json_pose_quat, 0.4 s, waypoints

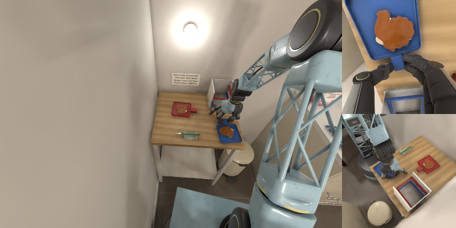R 686 16 29, 5 4 -100, 0 100 4, 25, tips 0 -24 174, 30 16 176, 0 25 178, -30 95 176. Camera 12 220 811, 62 14 -77, 23 -97 0
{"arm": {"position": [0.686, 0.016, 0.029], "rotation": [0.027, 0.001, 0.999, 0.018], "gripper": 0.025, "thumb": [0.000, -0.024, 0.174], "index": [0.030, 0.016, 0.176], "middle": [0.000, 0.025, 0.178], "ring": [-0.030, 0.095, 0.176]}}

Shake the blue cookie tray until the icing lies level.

{"arm": {"position": [0.686, 0.017, 0.029], "rotation": [0.025, 0.001, 1.000, 0.016], "gripper": 0.011, "thumb": [0.000, -0.001, 0.164], "index": [0.030, 0.005, 0.171], "middle": [0.000, 0.000, 0.169]}}
